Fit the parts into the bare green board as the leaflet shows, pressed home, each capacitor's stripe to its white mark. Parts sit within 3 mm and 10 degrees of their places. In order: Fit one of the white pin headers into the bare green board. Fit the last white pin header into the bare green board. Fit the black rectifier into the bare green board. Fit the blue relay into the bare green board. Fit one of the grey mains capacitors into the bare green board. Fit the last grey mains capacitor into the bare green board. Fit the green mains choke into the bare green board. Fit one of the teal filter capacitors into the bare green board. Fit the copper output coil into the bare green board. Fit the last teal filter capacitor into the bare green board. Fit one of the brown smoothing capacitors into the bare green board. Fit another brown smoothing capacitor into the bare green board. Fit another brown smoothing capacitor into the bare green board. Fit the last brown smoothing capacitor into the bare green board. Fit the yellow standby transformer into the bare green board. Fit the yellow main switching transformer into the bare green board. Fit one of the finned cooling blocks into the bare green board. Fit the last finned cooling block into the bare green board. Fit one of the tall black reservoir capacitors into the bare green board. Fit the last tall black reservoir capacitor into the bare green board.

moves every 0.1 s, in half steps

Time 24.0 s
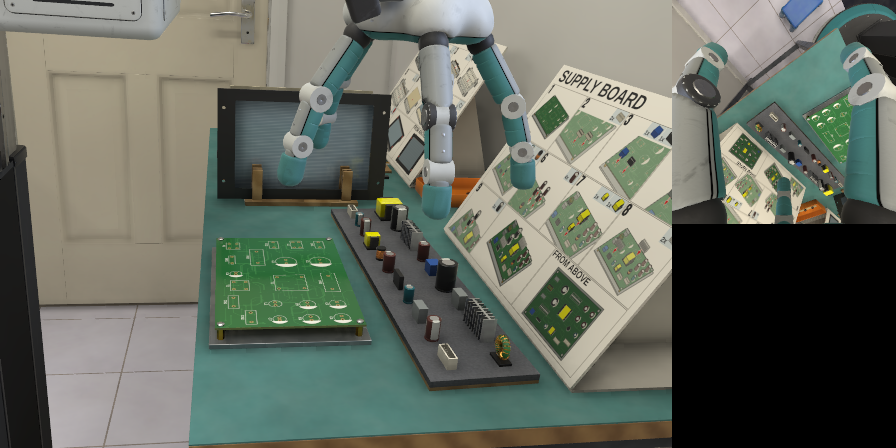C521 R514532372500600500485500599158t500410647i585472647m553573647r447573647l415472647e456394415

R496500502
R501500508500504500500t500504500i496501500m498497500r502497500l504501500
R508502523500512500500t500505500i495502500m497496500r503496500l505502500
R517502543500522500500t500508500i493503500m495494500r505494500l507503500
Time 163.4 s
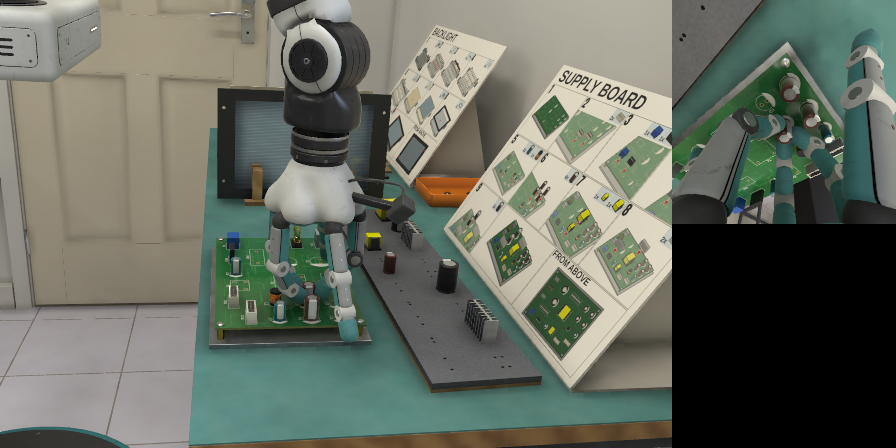C521 R498582416499600500401499488010t500488645i595469643m508511645r492511646l405469643e448432439

R496500500
R496500500
hold
hold
Rt500510494i502499499m494492495r506492495
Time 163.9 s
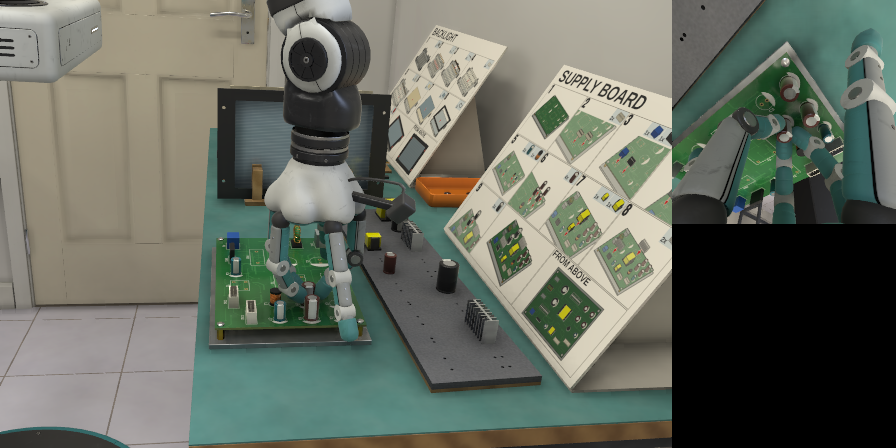C521 R498582416499600500401499488010t500488645i595469643m508511645r492511646l405469643e448432439

Rt500501500i501500500m499500500r501500500
Rt500499500m500501500r500501500
Rm500501500r500501500
Rt500500499m500501499r500501499
Rt500499499i502499499m501501499r499501499l499500499
Rt500498500i504498497m501502500r499502500l497499498
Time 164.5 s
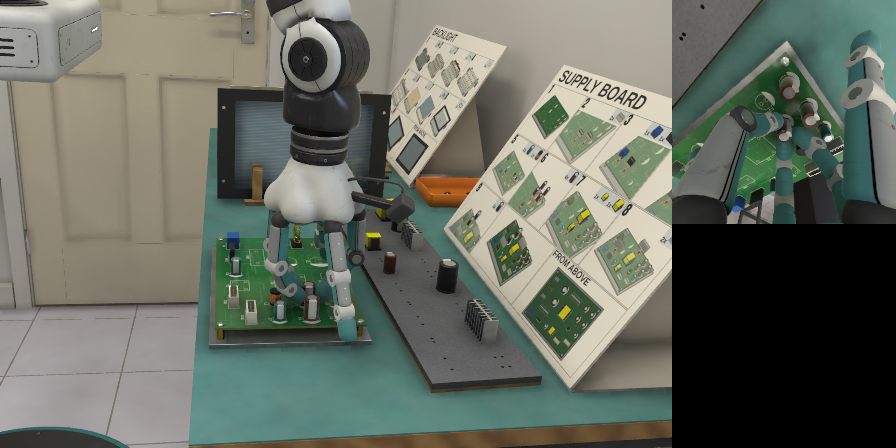C521 R497582416499600500401499488014t500485646i594469644m510512646r491513646l405469643e448432439

R498500501
R498490501t500498499i503499498
R499476503t500499500i504499497r499501500l496499498
R510466517499490498500t500498500i509498493m501501500l491497494
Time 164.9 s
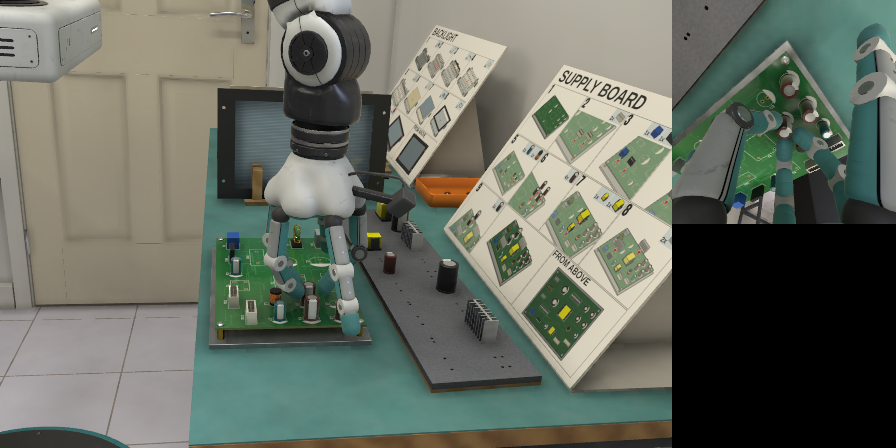C521 R497580416499600500401499488018t500483645i599467641m510514646r490514646l401468641e446430439

R526466539499474498500t500498501i510497493r499501500l491497493
R543476562500454500500i511497492m501502501r499501501
R556488576500436500500i508498494l496499497
R559498583502424499500i504499496l496498496
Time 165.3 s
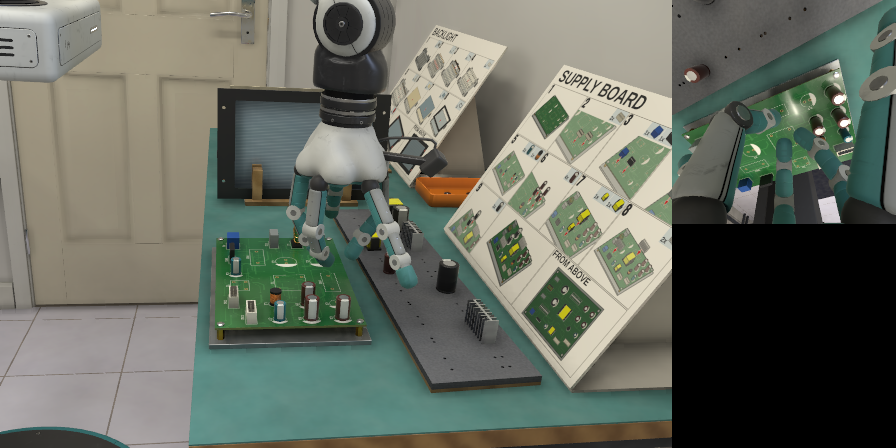C521 R506575428499600499409499458022t500481646i610464632m511515646r489516647l395466636e448428447

R562500584502420499500i502499498l496499497
R555502578502428499500l496499497
R549506570502440499500l496499496
R537512553502458499500l496499496
